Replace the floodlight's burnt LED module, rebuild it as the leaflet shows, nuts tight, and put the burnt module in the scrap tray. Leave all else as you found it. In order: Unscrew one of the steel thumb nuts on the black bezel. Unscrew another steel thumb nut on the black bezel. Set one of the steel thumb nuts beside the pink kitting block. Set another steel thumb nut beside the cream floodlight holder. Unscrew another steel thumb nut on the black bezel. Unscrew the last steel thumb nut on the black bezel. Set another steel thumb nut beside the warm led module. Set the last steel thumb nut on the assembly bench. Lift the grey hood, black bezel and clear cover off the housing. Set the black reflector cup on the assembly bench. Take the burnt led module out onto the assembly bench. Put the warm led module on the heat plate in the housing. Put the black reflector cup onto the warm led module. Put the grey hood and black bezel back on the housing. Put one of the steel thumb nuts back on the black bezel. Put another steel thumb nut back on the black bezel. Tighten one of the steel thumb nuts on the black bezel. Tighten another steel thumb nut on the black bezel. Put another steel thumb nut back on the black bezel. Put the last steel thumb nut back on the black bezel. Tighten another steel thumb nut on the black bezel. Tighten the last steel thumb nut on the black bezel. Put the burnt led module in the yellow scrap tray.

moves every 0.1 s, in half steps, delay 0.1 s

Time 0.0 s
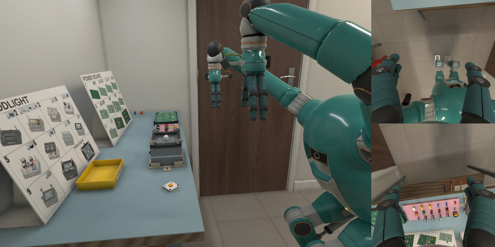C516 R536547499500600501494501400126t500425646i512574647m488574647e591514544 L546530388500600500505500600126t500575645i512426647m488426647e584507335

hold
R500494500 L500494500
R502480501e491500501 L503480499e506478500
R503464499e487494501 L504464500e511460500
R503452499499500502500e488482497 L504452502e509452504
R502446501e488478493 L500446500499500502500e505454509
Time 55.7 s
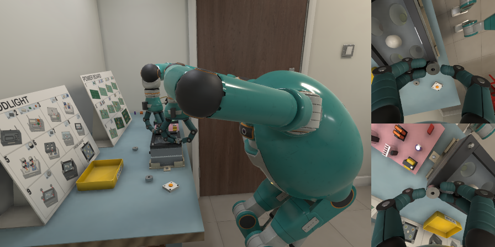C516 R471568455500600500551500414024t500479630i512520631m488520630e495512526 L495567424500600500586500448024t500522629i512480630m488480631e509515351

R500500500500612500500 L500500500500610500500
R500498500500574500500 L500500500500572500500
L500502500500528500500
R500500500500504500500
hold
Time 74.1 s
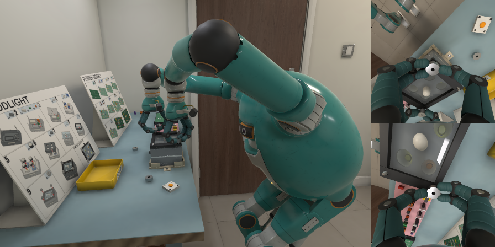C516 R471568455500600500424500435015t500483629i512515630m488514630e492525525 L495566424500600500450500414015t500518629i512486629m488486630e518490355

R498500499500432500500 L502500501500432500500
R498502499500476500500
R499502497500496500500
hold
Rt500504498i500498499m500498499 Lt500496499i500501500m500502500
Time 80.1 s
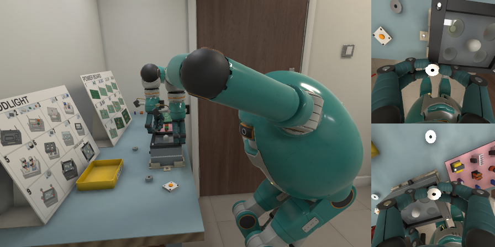C516 R471568455500600500505500600015t500483629i512515630m488515630e493520525 L495567424500600500467500594015t500517629i512485630m488485630e512504352

R499500502500382500500e499506502 L501500498500384500500e509478504
R499500502500384500500 L500500500498386499500
R499500502500384500500 L500500500498386499500
R499502502502382501500 L501500498500384500500e509478504
R499500502499382502500 L503500499500384500500t500494498i500504499m500503499
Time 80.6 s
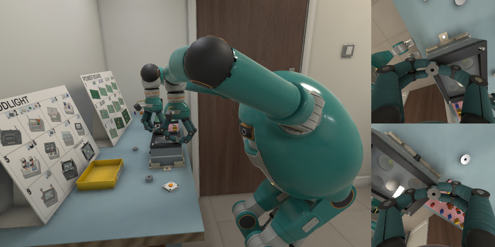C516 R471568455500600500413500550016t500482629i512515629m488515630e493522525 L494567424500600500401500515015t500517629i512485630m488485630e515498353

R499500502500380500500 L502500501500384500500e510474506
R497500501500382500500 L502502501498384499500
R497500501500382500500 L502502501500384500500
R497500501500382500500e498504499 L502500501500386500500e511476509
R498500499500382500500 L502500501501386498500
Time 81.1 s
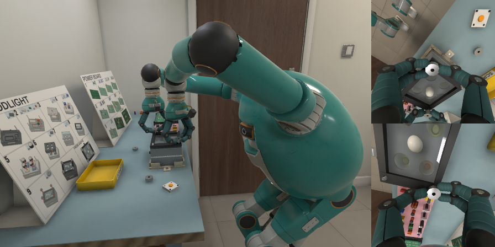C516 R471568455500600500417500444016t500482629i512515630m488515630e492524525 L495567424500600500441500420014t500517630i512485630m488485630e517492355

R498498499500392500500 L501498503500392500500t500496498i500503499m500502500
R498496499500432500500 L501496503500432500500
R498494499500474500500 L501494503500476500500m500501500
Lt500496498
Li500502499
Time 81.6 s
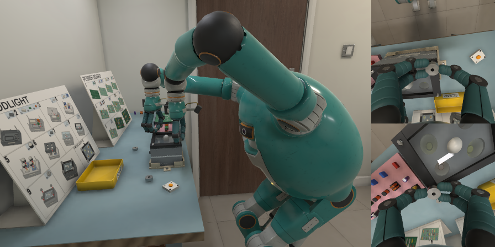C516 R471567455500600500457500410015t500483629i512515630m488515630e492525525 L495566424500600500489500401015t500517630i512485630m488485631e519489356

Rt500503498i500499500m500498499 Lt500497498
hold
R500498500500502500500
R500496500500504500500 L499496497500502500500
R498494504500506500500t500504498i500498499m500497498 L496494494500504500500i500503499m500502499
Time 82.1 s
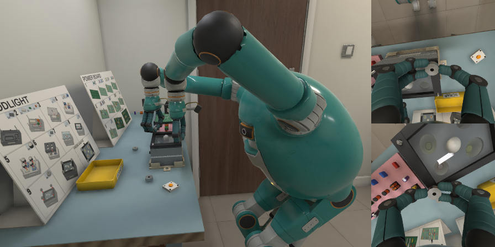C516 R471567455500600500456500410016t500483629i512516630m488516630e492525525 L495565424500600500488500401015t500517629i512485630m488485631e519489356

R493494508500514500500 L492494488500510500500t500496498
R486496514500524500500 L487496479500518500500i500504498
R476498521500538500500 L477496462500530500500
R468502530500552500500i500497498 L467498448500544500500e513516462
R457506541500572500500 L459502431500556500500e516522455
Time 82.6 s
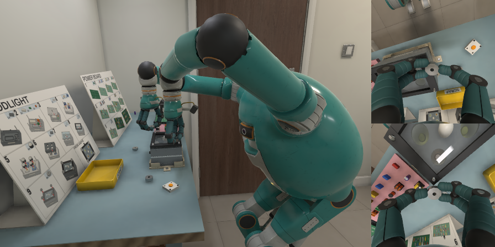C516 R466566459500600500432500426016t500483629i512516630m488516630e493524527 L490564416500600500465500406015t500517629i512485630m488485631e521492350

R450510549500586500500 L450504421500564500500e515530452
R445516551500596500500t500505498i500497499m500496498 L448510416500570500500e515534454
R441524554499602502500t500506497i500496499m500495498 L447516413499574502500e516534457
R444534553499606502500 L449526414499576502500e511536463
R451544547500604500500t500506497i500495498 L448536420499576502500e508534471
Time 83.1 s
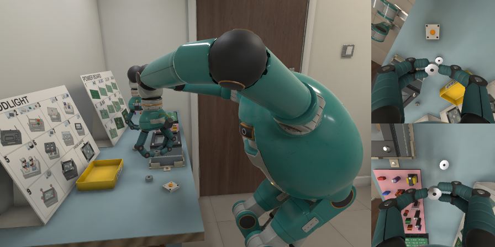C516 R451572474500600500400500509015t500484629i512516630m488516630e495526533 L476568393500600500415500447015t500517629i512485630m488485631e525501337

R461552538500596500500 L456550432499572502500
R471554529500590500500 L467560443500566500500
R480550518500574500500 L477560460500556500500
R490544509500558500500 L486556477499548502500
R497534503501540503500 L493544491499534502500
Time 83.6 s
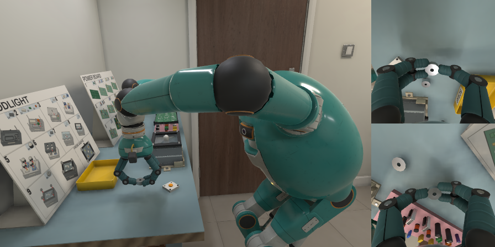C516 R444585480501600500434501575015t500484629i512516630m488516630e495532535 L468583380501600500400501501015t500517629i512485630m488485631e524510333

R499526502501526503500t500503499i500498499m500497499 L497532497499520502500t500497499i500503499
R498518499500512500500 L500522500499510502500t500498499
R500512500500504500500 L500514500500504500500
R500506500 L500506500
hold
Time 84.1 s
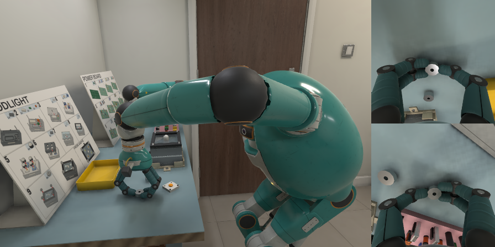C516 R443590481500600500444500583016t500483629i512516630m488516630e495534535 L467589379500600500401500511015t500517629i512485630m488485630e523513333

hold
L500500500
Rt500502499i500498499m500498499 Lt500498499i500502499m500501499
Rt500501500i500499500m500499500 Lt500499500i500501500
Rt500499500i500501500m500501500 Lt500501500i500499500m500499500
